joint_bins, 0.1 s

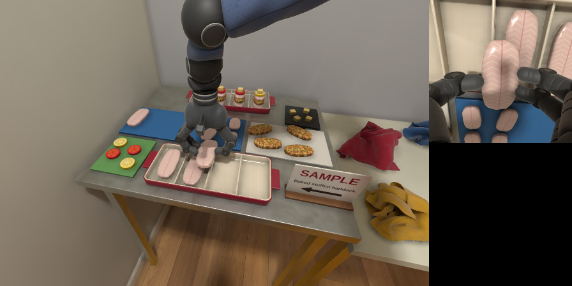R joints 127 21 -111 126 -64 23 117, 568 0 59, 1 1 -100, 23 97 1, 45, tips 0 -35 159, 15 32 160, -15 33 160. Torso joints 532. Base. Head -2 41. Camera 140 -7 475, 75 -3 -66, -4 -100 0

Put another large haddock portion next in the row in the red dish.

128 133 129 137 128 126 132 50 128 128 128 128 128 128 128 128 128 127 128 128 128 128 128
